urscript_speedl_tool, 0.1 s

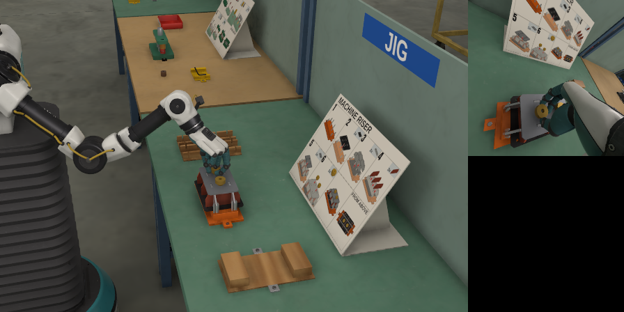R -48 862 1420, -1 100 0, 93 1 -37, 14, tips 10 32 123, 25 65 125, 5 57 122, -10 43 56, -22 42 50. Base. Camera 960, 0 50 87, 100 -1 0

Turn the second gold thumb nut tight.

speedl(in_tool([0.000, 0.000, 0.000, 0.00, 0.00, 0.00]), a=5)
rq_move(254)
set_thumb([-0.061, -0.126, 0.089])
set_index([0.009, 0.071, 0.040])
set_middle([-0.001, 0.024, 0.017])
set_ring([0.000, 0.000, 0.000])
set_little([0.000, 0.000, 0.000])
set_base([0.000, 0.000, 0.00])
